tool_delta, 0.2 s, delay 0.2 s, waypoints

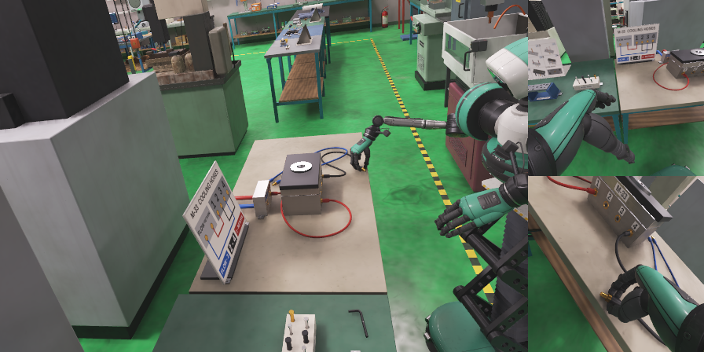R 330 865 1667, 2 100 -6, -96 0 -28, 14, tips 15 30 125, 24 59 126, 6 59 125, -10 40 66, -21 39 60. L 413 620 845, -4 86 51, 100 1 7, 96, tips 15 12 123, 21 -106 124, 4 -106 125, -13 -107 122, -28 -104 102. Base. Camera 880, -7 45 89, 99 14 0

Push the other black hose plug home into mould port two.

R501500485500500499486t503527490i498486495m499490495r500500496l501501496 L500500501499500500500 B500500500
